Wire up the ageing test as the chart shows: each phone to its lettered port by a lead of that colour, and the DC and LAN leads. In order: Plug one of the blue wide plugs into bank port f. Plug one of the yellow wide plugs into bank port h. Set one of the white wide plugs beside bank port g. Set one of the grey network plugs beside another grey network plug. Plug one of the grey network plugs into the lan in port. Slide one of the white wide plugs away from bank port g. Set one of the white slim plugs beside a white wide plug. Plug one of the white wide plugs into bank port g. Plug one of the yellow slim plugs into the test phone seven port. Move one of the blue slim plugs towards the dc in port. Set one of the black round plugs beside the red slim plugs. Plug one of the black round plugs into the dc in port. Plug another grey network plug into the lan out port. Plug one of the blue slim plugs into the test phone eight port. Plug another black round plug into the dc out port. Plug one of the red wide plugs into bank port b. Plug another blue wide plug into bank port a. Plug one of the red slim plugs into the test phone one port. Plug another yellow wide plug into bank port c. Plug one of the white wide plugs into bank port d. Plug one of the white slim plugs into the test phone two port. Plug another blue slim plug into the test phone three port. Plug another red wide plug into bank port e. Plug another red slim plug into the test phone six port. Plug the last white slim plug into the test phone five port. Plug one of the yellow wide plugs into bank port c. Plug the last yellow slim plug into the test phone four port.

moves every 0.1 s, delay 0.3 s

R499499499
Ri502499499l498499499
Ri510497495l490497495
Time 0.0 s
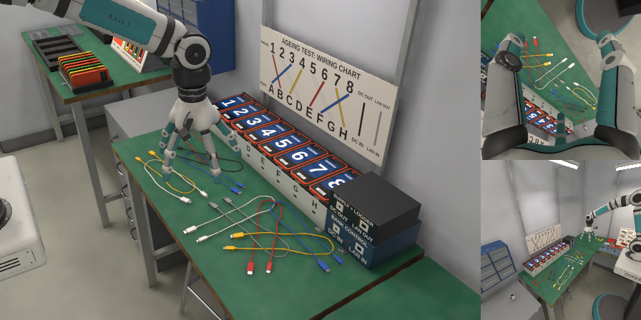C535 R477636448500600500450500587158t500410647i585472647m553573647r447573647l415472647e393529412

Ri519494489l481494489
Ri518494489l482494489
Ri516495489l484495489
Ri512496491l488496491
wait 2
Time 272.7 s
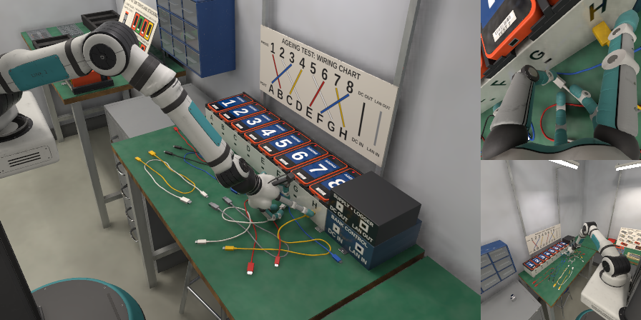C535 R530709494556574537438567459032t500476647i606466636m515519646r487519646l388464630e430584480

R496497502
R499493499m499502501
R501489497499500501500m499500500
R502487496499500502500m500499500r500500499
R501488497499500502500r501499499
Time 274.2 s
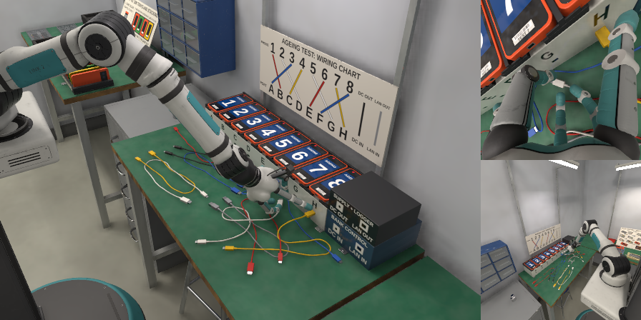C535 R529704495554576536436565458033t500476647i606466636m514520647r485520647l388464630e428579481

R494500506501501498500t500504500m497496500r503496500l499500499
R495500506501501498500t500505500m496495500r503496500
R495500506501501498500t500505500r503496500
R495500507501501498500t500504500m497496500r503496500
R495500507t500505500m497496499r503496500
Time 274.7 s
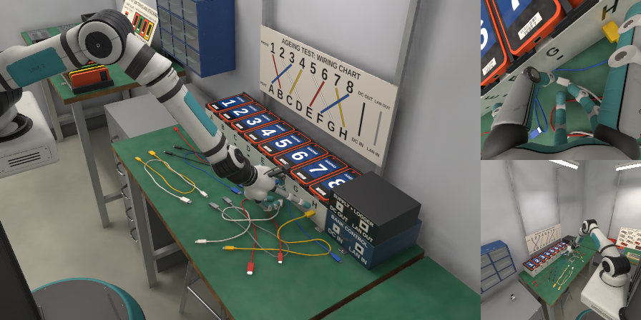C535 R527705498556574536438567460024t500480646i612464630m512516647r488517647l388463630e428579482

R496501508501501499500t500501499m498498499r501498499
R498503508t500505498i498500501m497496498r503496498l500500499
R498505508t500502500i500499500m498498500r502497500l498499498
R498506507t500503501i501500499m498497500r502497500
R498508505t500502501m497497500r503497500
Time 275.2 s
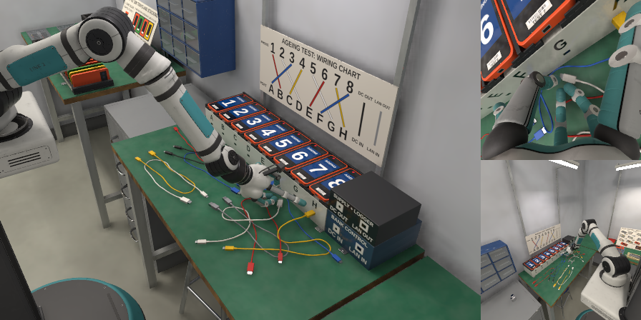C535 R525705502559572536439569462011t500486646i613464629m508510647r492512647l389464631e428578484

R500509502t500504501m496496501r504496500
R501508500t500505500m496495502r504496500
R503504499t500505500m495494501r505494502
R505501499t500506500m494494498r506494500
R506500498t500507500m494495497r507494498
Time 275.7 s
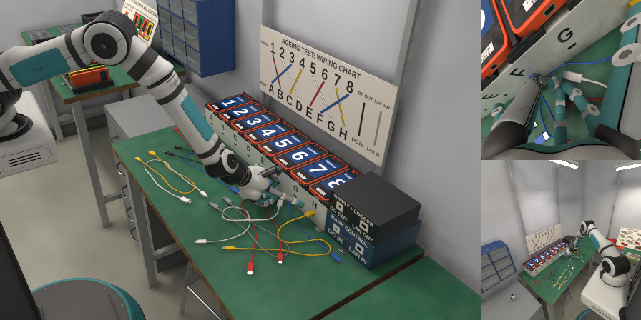C535 R525710505559572536439569462004t500491647i613464629m506507648r493508647l387463629e430581486

R507501497m495497498r506497498
R507500496t500503497m496498498r505499498
R506500496
R506501496
R506500495
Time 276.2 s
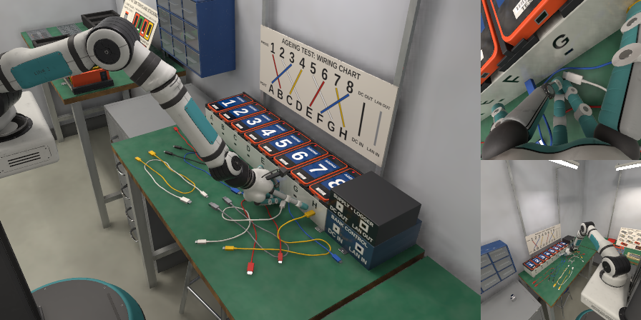C535 R528711504559572536439569462000t500493650i613464629m506504650r493504650l387463629e431584485

R504499494t500506497i499500501m496499499r505499499
R503498494i498500501l501500501
R502498496t500506496i498500502
R500497498i498500502l501501501
R497493499m496498498l501501501
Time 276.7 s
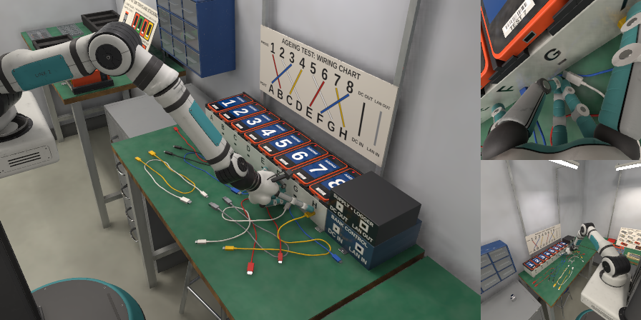C535 R532711502559572536439569462000t500491649i613464629m506502649r494502650l387463629e431586484

R496490499t500506497i498501502m495497497r505497497l501501501
R496488498t500503498i499500500m496499498r504499498
R496489497t500502498i501500499m498501498r501502499l499499499
R498491496500500501500t500497499i503499497m501504497r498507499l498499498
R499494495499500501500t500500499m501504499r500504499
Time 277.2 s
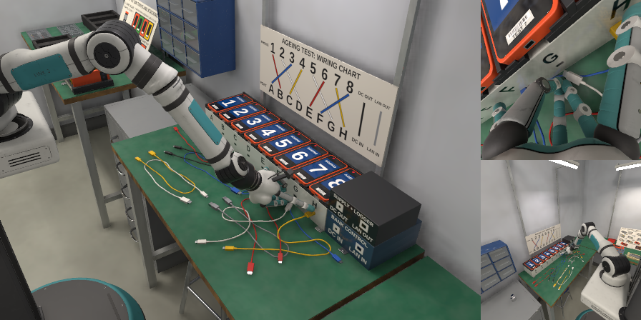C535 R532709500559572536439569462000t500492648i610464632m506504650r493503650l389464631e431584483

R499496494499500502500t500497500m502505499r498506499
R499497494499500502500t500499500i501500499m499501498r501500497
R499496494499500501500t500496500m501503498r500502498
R498496494499500501500t500499500m499501499r501500499
R498496494499500502500t500496500m501503500r499503500
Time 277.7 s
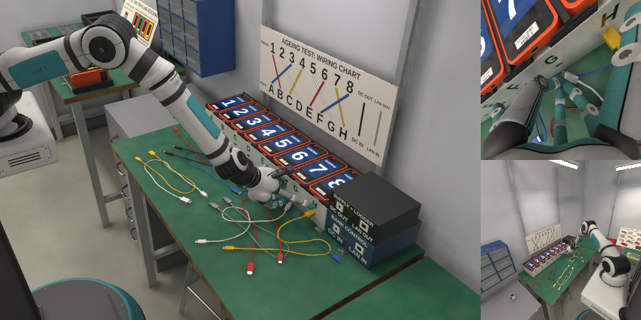C535 R531705498558573536437568462005t500491646i612463630m507508648r492508649l387463629e429581482

R499496495t500498500r500502500
R499496496499500501500t500495500m502504500r498504500
R499497496499500501500t500493500m504506500r496506500
Rt500490500m506508500r494508500
Rm505507500r495507500
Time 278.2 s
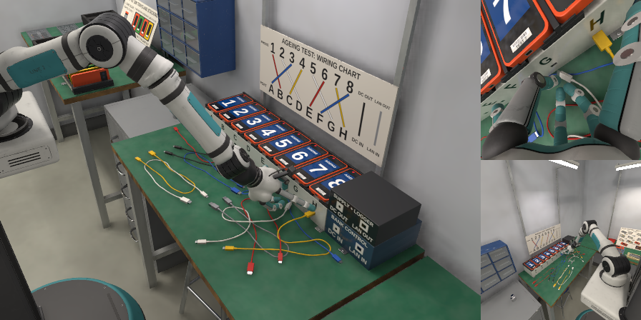C535 R531704495556576535435565461010t500487646i613463629m508510646r492510647l387463629e429580481

hold
hold
hold
hold
R504503496499498501500t500501500m500499500r500499500
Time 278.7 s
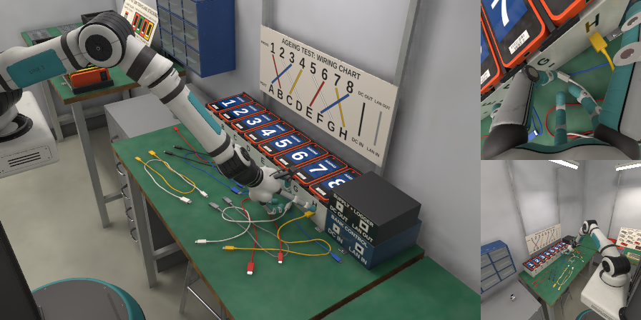C535 R531704494555576534435565460031t500476646i613463629m514519646r486519647l387463629e429580481

R509507493499497501500m499499500r501499500
R509509493499497501500t500503499i499500501m499498499r502498499l501500501
R506510496t500501500i501500500m499500500r501499500l500501500
R502508498t500501500m499499500r501499500l501500500
R500506500t500504498i497501503m498497499r502497498l502501502
R499503500t500502500i499500500m499499500r501498500l499499499
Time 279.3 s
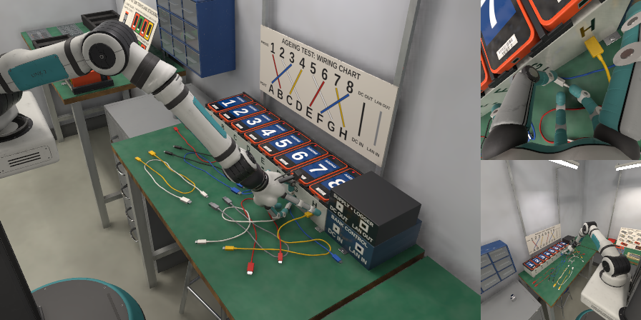C535 R534707492552578535435563457030t500477646i612463629m514519646r486519647l387463629e430585479

R498502500t500500501r500499500
Rt500502499i501500499m499499499r501498499l502501502
R498501500t500505498i498501502m498497499r503497499l506502505
R498501500t500507497i496501504m497496498r504496498
R498501500t500503499i494502505m498499500r502498499l506502505
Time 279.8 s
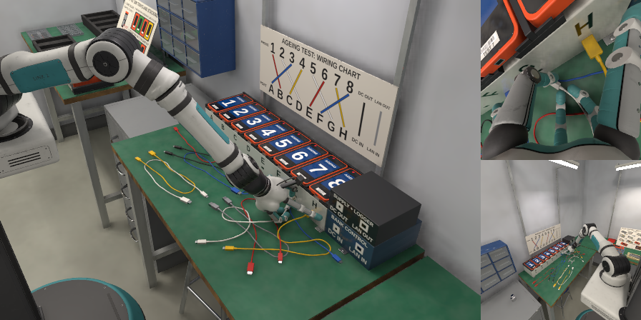C535 R535710491552578535435563457024t500480646i610464632m512516645r488516646l388463630e431588479

R498501500t500503499i495502504m498498499r502498499l506502505
R498501500t500500501i495502504m499500500r501500500l506502505
R498501500t500502499i497501502m498499499r502498499l506502505
R498502500t500499500i498500502m499501500r501500500l506502505
R498502500t500502499m498499500r502499500
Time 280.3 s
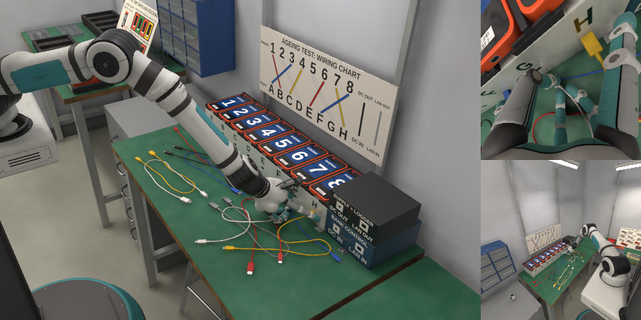C535 R534711491552578535435563457014t500486644i603467637m510512644r490512644l394465635e431588479

Rt500502499m497500500r502499499
Ri499501501
R499501500i497501502m497500500
R499501500t500501500i497501502r502500500
Ri500500499
